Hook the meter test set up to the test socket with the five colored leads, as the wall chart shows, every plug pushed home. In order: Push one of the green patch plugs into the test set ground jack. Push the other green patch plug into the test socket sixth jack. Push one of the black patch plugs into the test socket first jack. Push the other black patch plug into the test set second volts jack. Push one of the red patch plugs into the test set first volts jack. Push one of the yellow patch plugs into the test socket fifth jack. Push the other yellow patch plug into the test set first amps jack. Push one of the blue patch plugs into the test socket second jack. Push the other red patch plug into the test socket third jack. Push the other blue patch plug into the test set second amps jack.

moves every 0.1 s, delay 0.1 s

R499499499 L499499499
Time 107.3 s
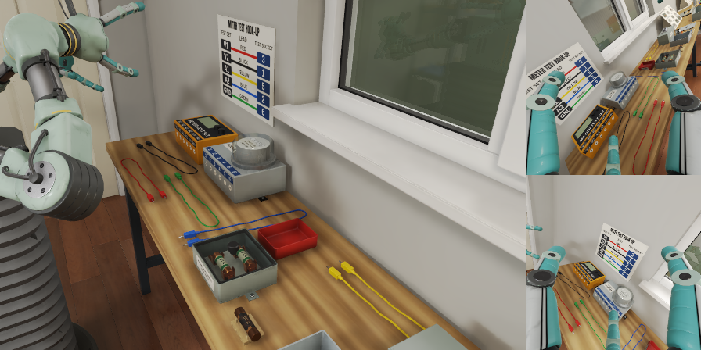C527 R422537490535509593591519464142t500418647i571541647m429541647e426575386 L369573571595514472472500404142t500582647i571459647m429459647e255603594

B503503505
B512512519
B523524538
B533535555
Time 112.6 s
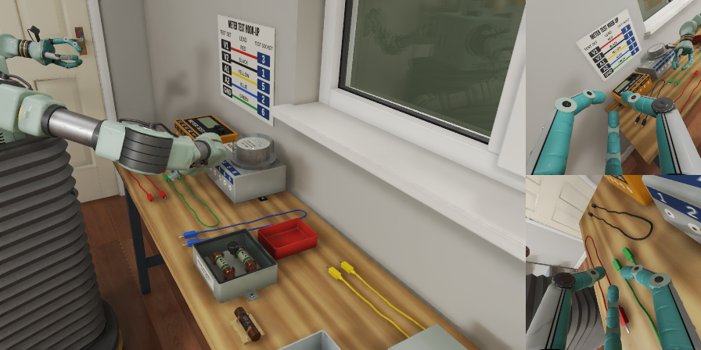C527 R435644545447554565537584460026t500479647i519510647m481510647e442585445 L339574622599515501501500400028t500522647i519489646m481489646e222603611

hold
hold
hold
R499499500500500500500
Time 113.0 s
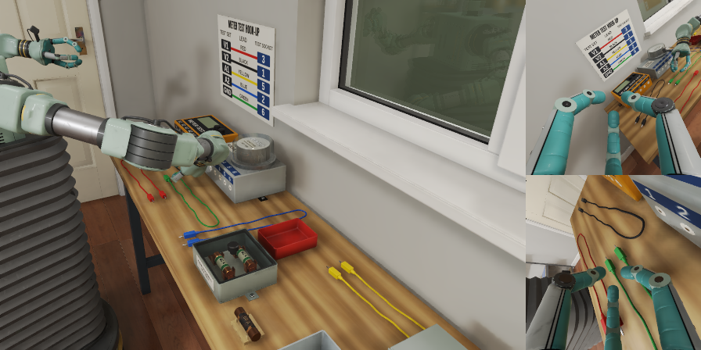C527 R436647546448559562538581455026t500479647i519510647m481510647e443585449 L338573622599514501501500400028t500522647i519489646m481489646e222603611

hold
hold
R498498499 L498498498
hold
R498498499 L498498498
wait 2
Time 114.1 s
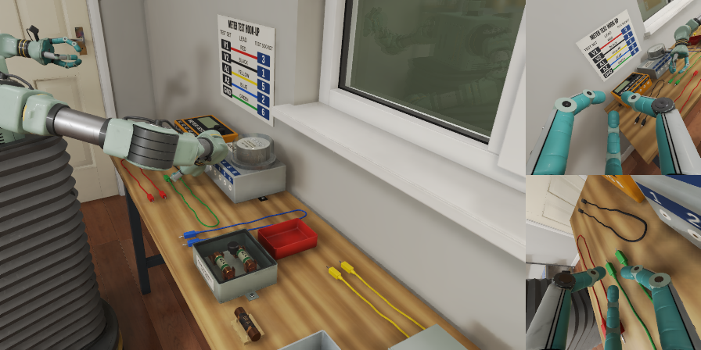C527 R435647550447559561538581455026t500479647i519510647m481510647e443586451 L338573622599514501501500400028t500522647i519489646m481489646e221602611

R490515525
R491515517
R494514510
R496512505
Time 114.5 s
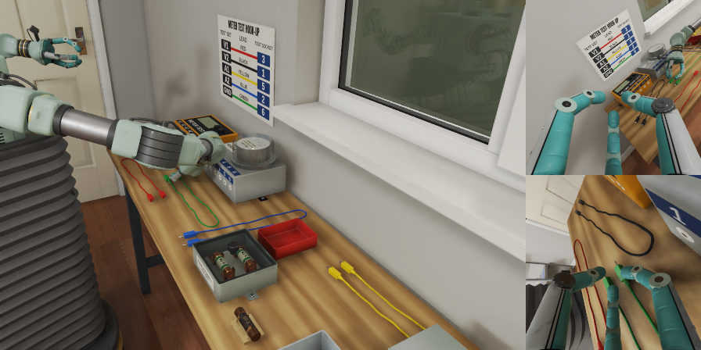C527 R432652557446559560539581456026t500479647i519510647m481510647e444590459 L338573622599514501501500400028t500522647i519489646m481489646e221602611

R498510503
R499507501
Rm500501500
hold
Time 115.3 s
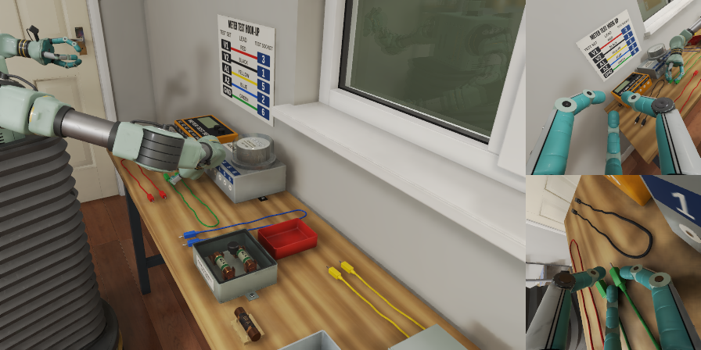C527 R431655559446559561539581456026t500479647i518509646m481509646e444592461 L338573622599514501501500400028t500522647i519489646m481489646e221602611

Rt500504500i497501501m504501501
Rt500505500i497500501m504500501
R499501499t500505500i496499501
Rt500505500i496499500m505499500
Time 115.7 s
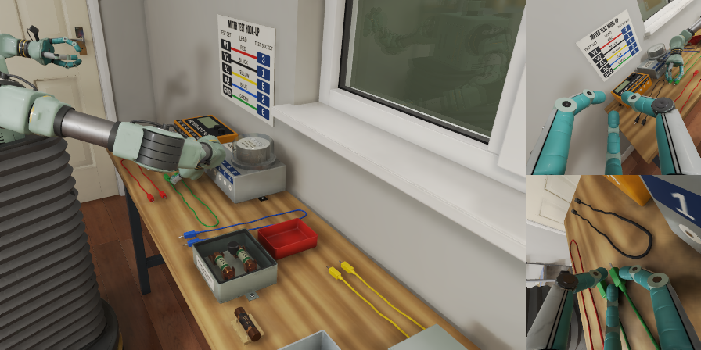C527 R431655559446559561539581456020t500483647i516508646m484508647e444592461 L338573622599514501501500400028t500522647i519489646m481489646e221602611

Rt500505500i495499500m505499500
Rt500505500i495499500m505499500
Rt500501499i498501499m502501499
Rt500503497i493498496m507498496
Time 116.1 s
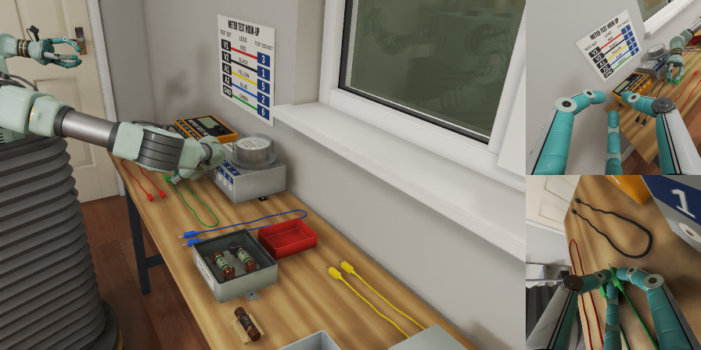C527 R431656559446559561539581456011t500489647i513506647m487506647e444592461 L338573622599514501501500400028t500522647i519489646m481489646e221602611

Rt500509494i486494491m515493491
Rt500514492i479490486m521489486
Ri479490487m521490487
Rt500509495i479491487
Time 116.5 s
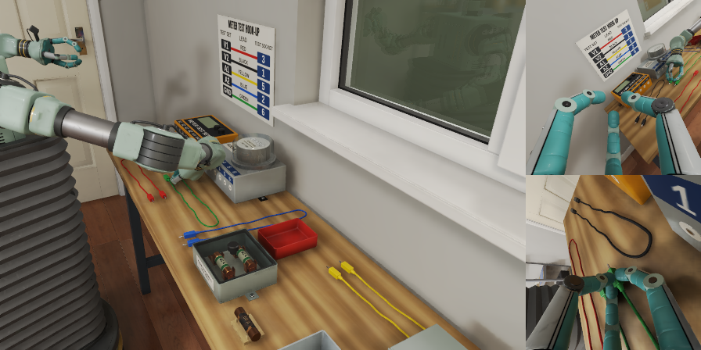C527 R431656559446559560539581456004t500494642i512504645m489503645e444592461 L338573622599514501501500400028t500522647i519489646m481489646e221602611

Ri479492487m521492487
hold
R499499499
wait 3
R499497499500501500500
R499491499500505500500
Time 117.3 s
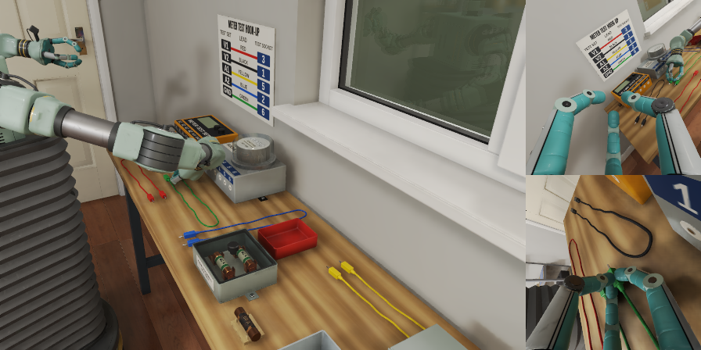C527 R431656558446559561539581456004t500494642i512503645m489503645e444592461 L338573622599514501501500400028t500522647i519489646m481489646e221602611

R498484499501511501500t500508496i478493487m521493487
R498484498502517501500
R497488499503522502500
R497494501505524503500
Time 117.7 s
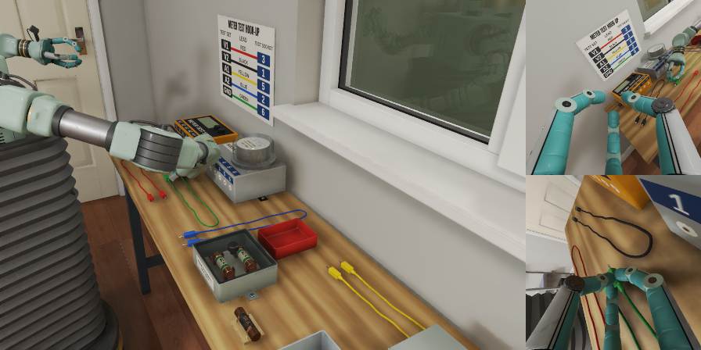C527 R431653559453558566534581453004t500494643i512504645m489504645e444591457 L338573622599514501501500400028t500522647i519489646m481489646e221602611

R497499504506525503500
R498500507507526503500
R498498510507526502500
R497495512506525502500
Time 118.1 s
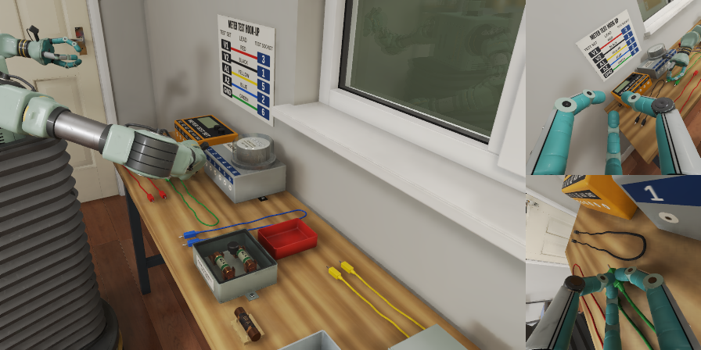C527 R431652560470553579519585450004t500495643i512504645m489504645e442590451 L338573622599514501501500400028t500522647i519489646m481489646e221602610

R496492514506523502500e511470524
R495490515505523501500i477494487e513464534
R496490515504524500500e511469540
R497490514502526499500e509476539
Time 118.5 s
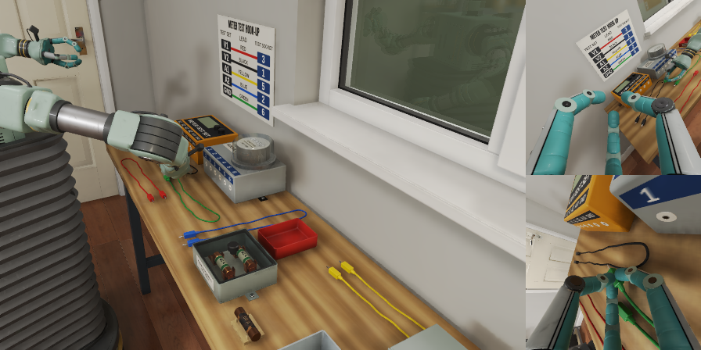C527 R430650565488548587505588453004t500495643i512504645m489504645e445584455 L338573622599514501502500400028t500522647i519489646m481489646e221602611

R497491513501527499500i477493486m522493487e505491537
R496491513500528499500e503501535
R495492514499528499500e501508539
R494493514498527500500t500507496
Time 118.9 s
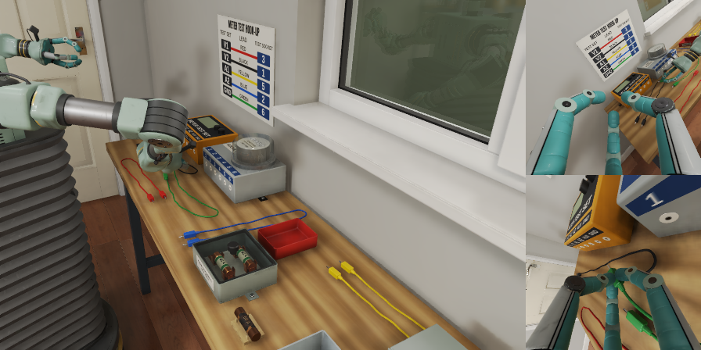C527 R430647570516546587491589455004t500495643i512504645m489504645e447579468 L338573622599514501501500400028t500522647i519489646m481489646e221602611

R493493514498527500500i476494486
R493493514498527500500
R492494514498527500500
R493495514497527501500m522493486
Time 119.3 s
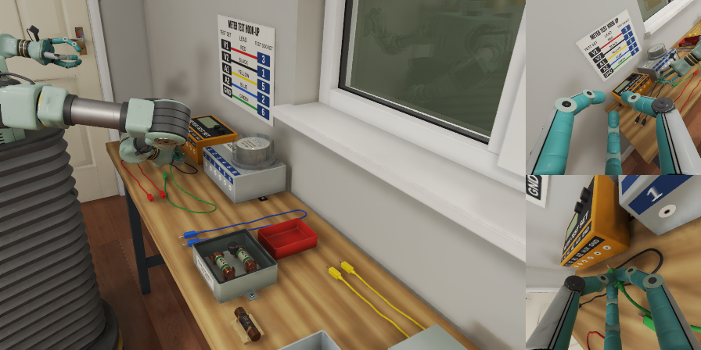C527 R428646575538548579479588457004t500495643i512504645m489504645e446584481 L338573622599514501501500400028t500522647i519489646m481489646e221602611

R493496514497527501500
R493496514497527502500
R494497514497527502500e481525550
R495499514497527502500e478524550
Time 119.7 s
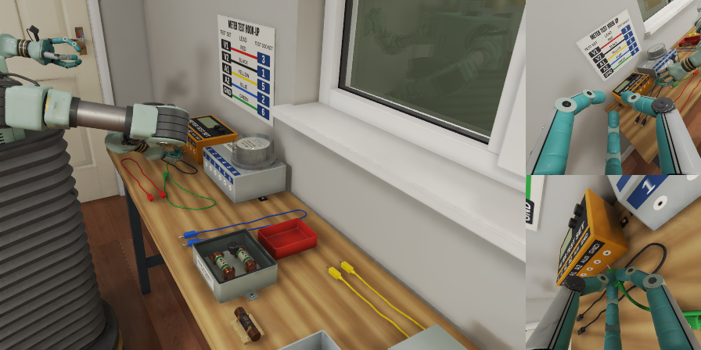C527 R427645578555551567467586461004t500495643i512504645m489504645e443590491 L338573622599514501501500400028t500522647i519489646m481489646e221602611

R497501514497526502500i476494485e476524547
R499503514497524502500t500506496
R503504513498521502500
R504504509499516502500m523494486
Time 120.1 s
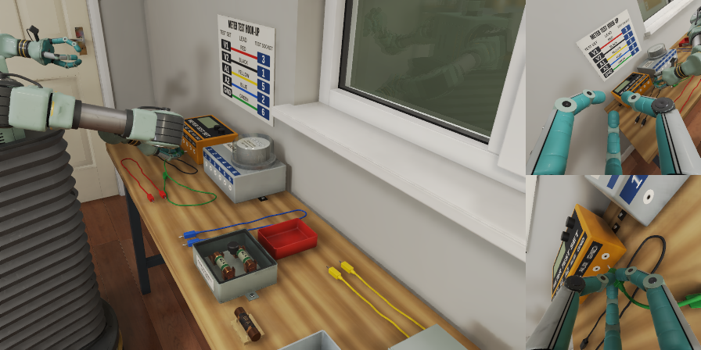C527 R427646582569554549456584469004t500495642i512504645m489504645e437597505 L338573622599514501501500400028t500522647i519489646m481489646e221602611

R504503505t500506497
R502501501500505500500i475494485
Rm523493486
hold
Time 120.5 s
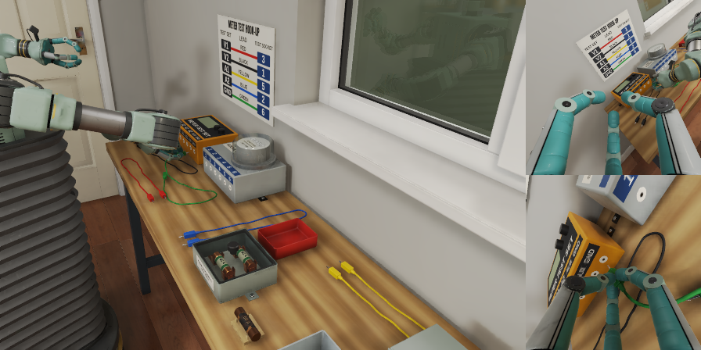C527 R428647584573555541452583473004t500495643i512504645m489505645e433600510 L338573622599514501501500400028t500522647i519489646m481489646e221602611

hold
R501499499
R505499501500498500500t500507496i474493483m524492484
R510498503500496500500i473493483
R513498504500496500500m525492484
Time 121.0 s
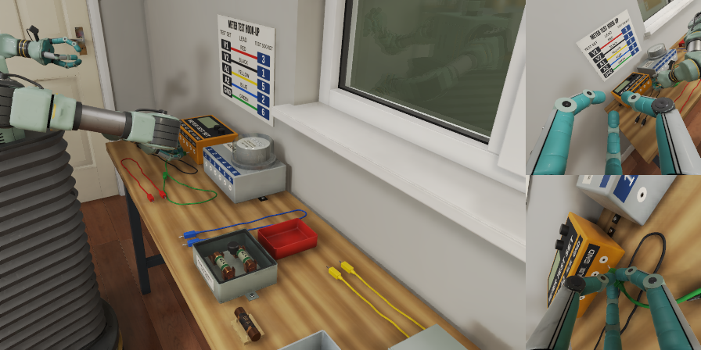C527 R429647585573555541452584473003t500495643i512504645m489505645e433600510 L338573622599514501501500400028t500522647i519489646m481489646e221602611

R513498505
R509500504
R506501504
R504501503
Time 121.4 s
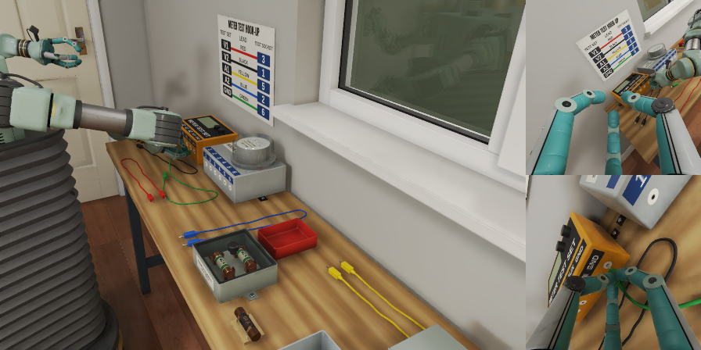C527 R432647586572555543453584472003t500495643i512504645m489505645e435598509 L338573622599514501501500400028t500522647i519489646m481489646e221602611

R504499502
R504498501t500506496i473494483
Ri474494484
Rt500505497
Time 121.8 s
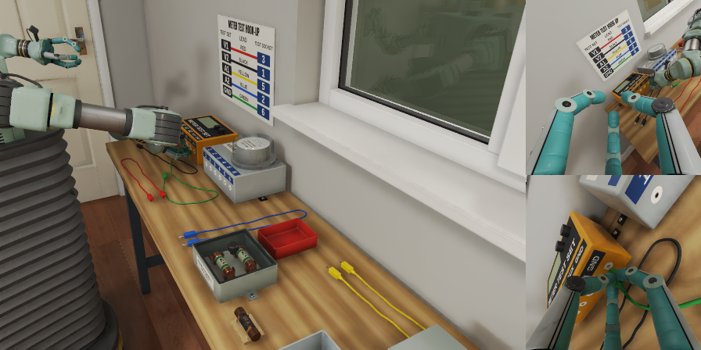C527 R433648587572555543453583471003t500495642i512505645m489505645e435598510 L338573622599514501501500400028t500522647i519489646m481489646e221602611

Rm525493484
R502498499
hold
hold
R504497500
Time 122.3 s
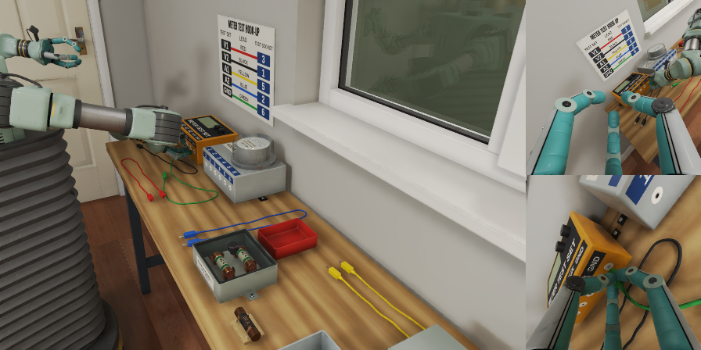C527 R433647587572555543453583471003t500495642i512505645m489505645e435597509 L338573622599514501501500400028t500522647i519489646m481489646e221602611

R506496501i473494483
R508496502
R509497502
R509498502
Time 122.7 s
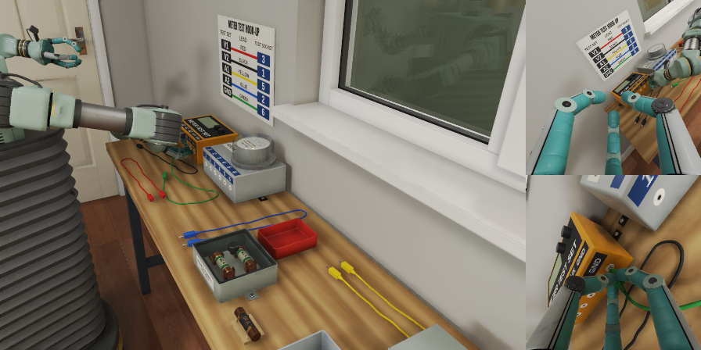C527 R434647587571555543453583471003t500496642i512505645m489505645e435597509 L338573622599514501501500400028t500522647i519489646m481489646e221602611

R510498503t501504498
R511498504
R512498504
hold
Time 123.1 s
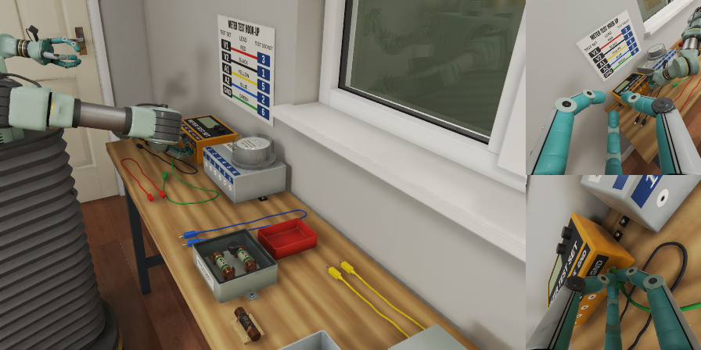C527 R435647588571555543453583471003t500496642i512506645m489506645e435596509 L338573622599514501501500400028t500522647i519489646m481489646e221602611

R509498502
Rt501502499
hold
hold
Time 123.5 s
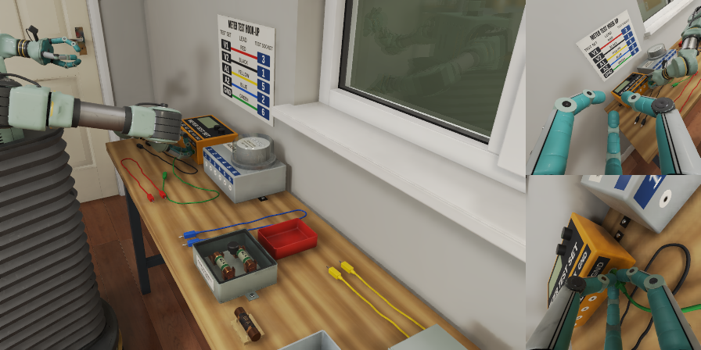C527 R436647588571556543452583471003t500497642i512507645m489506645e435596509 L338573622599514501501500400028t500522647i519489646m481489646e222602611

R503499500t500506496i483490490m516491490
R499499499t500502499i494496497m506497497
R498499498t500499500i500501500m500501500
R497497498501499499500t500497500i501502500m499502500
R492488494500495500500t500496501i502502500m498502500
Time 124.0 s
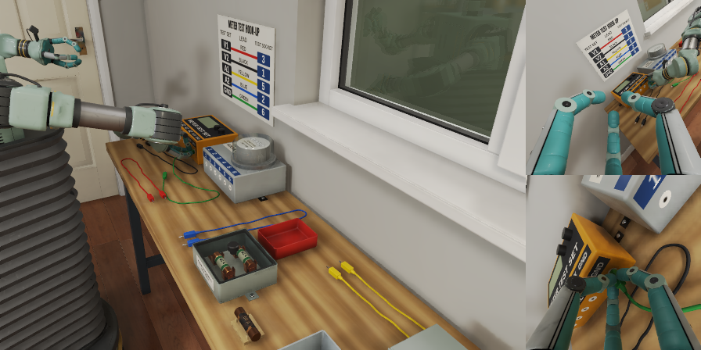C527 R436647588571555543453583471005t500497642i513506646m488506645e435596509 L338573622599514501501500400028t500522647i519489646m481489646e222602611

R487477490500491500500t500495501i502502500m497502500
R487471485500485501500t500489503i505504500m494504501
R491472481500480501500t500488503m496503501
R496479476499476501500t500490503i502502501m497502501
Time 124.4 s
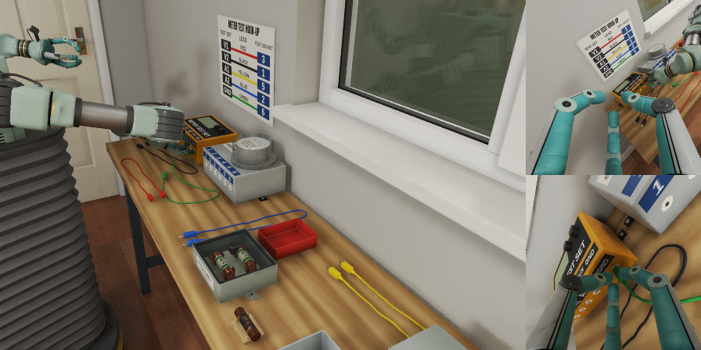C527 R433641586567555549456583467019t500487644i518510646m483509646e439592504 L338573622599514501501500400028t500522647i519489646m481489646e221602611

R500486472499474501500i500500501
R500493466498473501500t500497501e520474436
R500498462498473502500e516476431
R498502458498473502500e512479426
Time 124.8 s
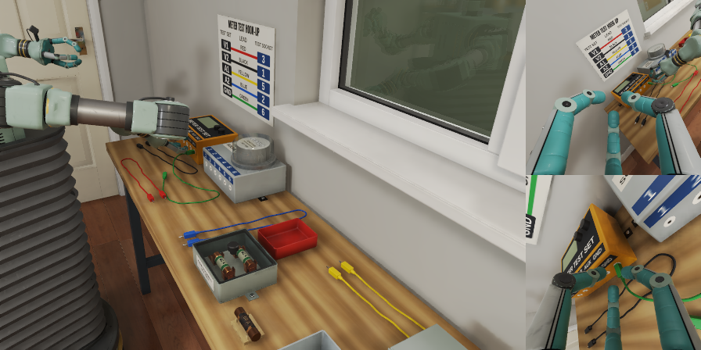C527 R432638579552557564465582456026t500479646i519511647m482511646e445584486 L338573622599514501501500400028t500522647i519489646m481489646e221602611

R496505455499473502500e507481424
R494507454499473501500e501486426
R491510454499472501500
R489512457499473501500
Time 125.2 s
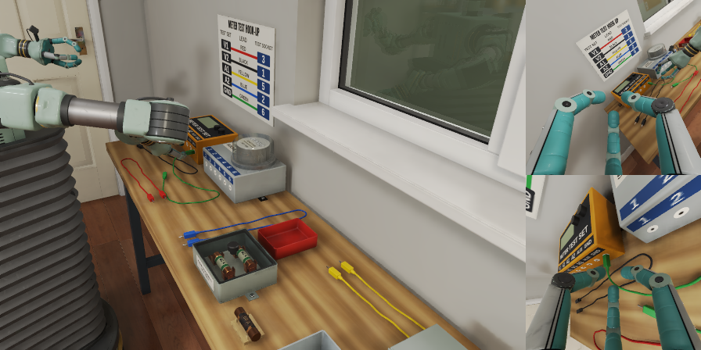C527 R431639568535558573475581447026t500479646i518511647m482511646e447580470 L338573622599514501501500400028t500522647i519489646m481489646e221603611

R487515461500473501500
R486516471500476500500
R487516481501479500500
R490512490500486500500
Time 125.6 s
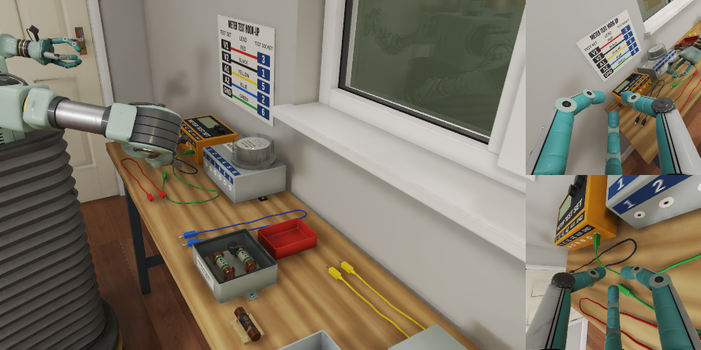C527 R427643556514559579490581442026t500479646i518511647m482511646e445578452 L338573622599514501501500400028t500522647i519489646m481489646e221603611

hold
hold
hold
hold
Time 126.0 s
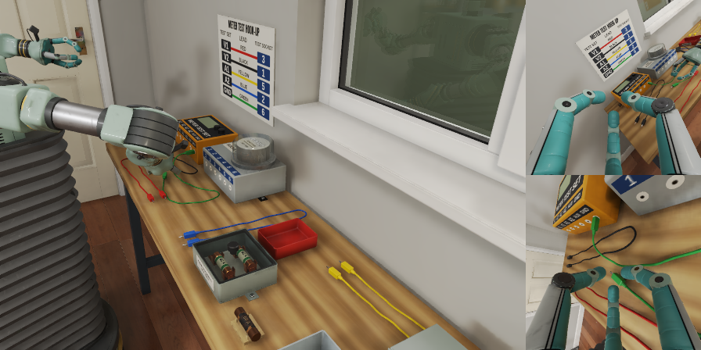C527 R424647554504559581497581441026t500479646i518511647m482511646e444578449 L338573622599514501501500400028t500522647i519489646m481489646e221602611

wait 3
R500499499
hold
hold
R494502503
R488506507
R484510511501499500500
R485513511
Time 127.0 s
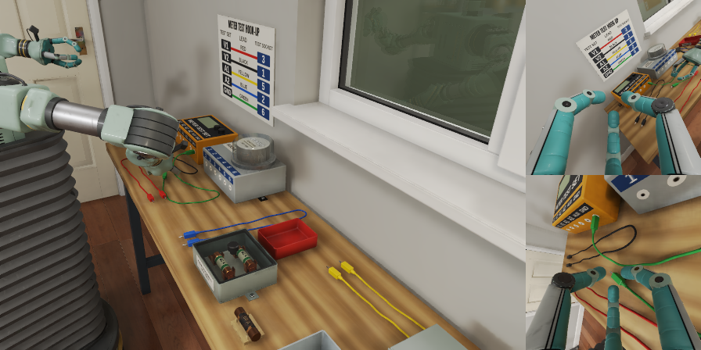C527 R424647555504559580497581441026t500479646i518511647m482511646e444579450 L338573622599514501501500400028t500522647i519489646m481489646e221602611

R490515509
R494516506
R498515504
R499513502
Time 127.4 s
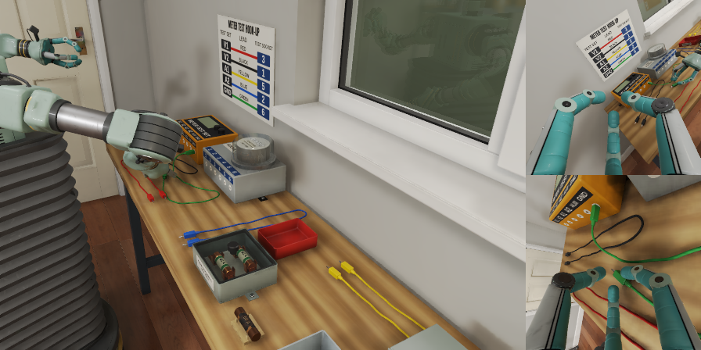C527 R420652558504559581498581441026t500479646i518511647m482511646e445583454 L338573622599514501501500400028t500522647i519489646m481489646e221602611

R499509501
hold
hold
hold
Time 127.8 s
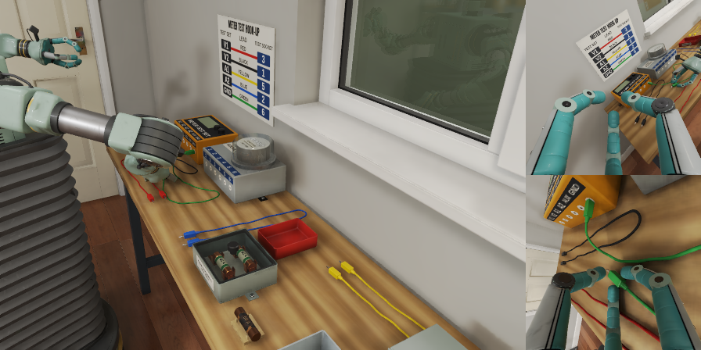C527 R420655559504558581498581442026t500479646i518510647m482510646e444586456 L338573622599514501501500400028t500522647i519489646m481489646e221602611

Ri500502500m499502501
hold
Rt500503500i496499500m503500500
R500501499t500504500m504499500
R500502499i496499500
Rt500504500i496498500m504499500
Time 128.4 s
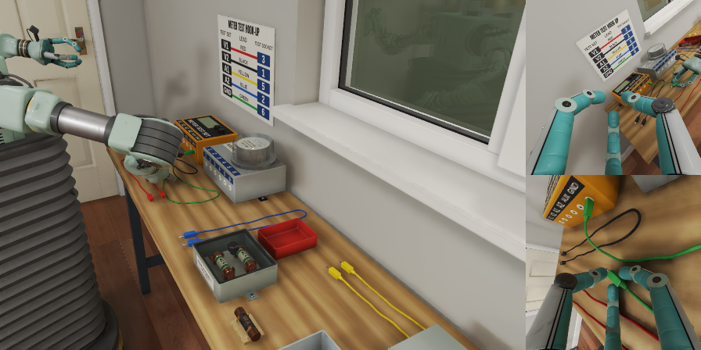C527 R420655559504558581498581442018t500482646i515508646m485508646e444586456 L338573622599514501501500400028t500522647i519489646m481489646e221602611

R500501499t500504500i496499500m503499500
Rt500504501i496499501m503499501
Rt500504500i500502500m499502500
Ri498501500m501501500
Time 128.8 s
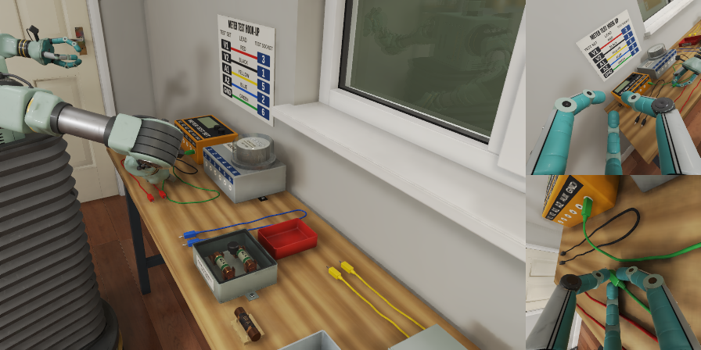C527 R420656559504558581498581442012t500487647i513506647m486506647e444587456 L338573622599514501501500400028t500522647i519489646m481489646e221602611

R500497499500501500500t500503498i493498497m507498497
R503485495500505500500t500508495i485493492m514494493
R509471490500510500500t500513492i478489486m521490487
R520463480501516500500t500512493i478490485m522490486
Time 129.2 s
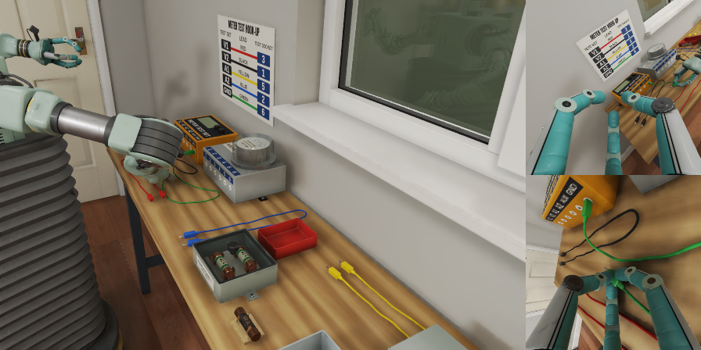C527 R420655558505559581497581441006t500493643i511503646m487504646e444586456 L338573622599514501501500400028t500522647i519489646m481489646e221603611

R532464469501522500500t500509495
R541472460501525500500i479492486m522492486
R547480454500527500500
R549487451500528500500
